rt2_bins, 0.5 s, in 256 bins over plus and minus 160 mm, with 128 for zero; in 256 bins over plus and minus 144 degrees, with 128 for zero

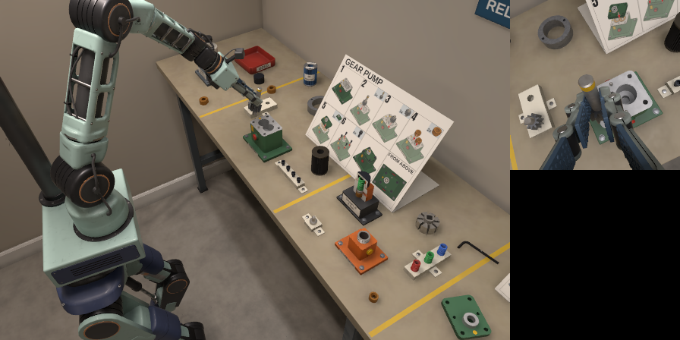R 550 272 1039, 61 -5 -79, -8 -100 -1, 15. Base. Camera 200 -762 1805, 21 67 -71, 93 -36 -6

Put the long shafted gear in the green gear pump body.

0 133 113 125 128 120 145 254 128 128 128
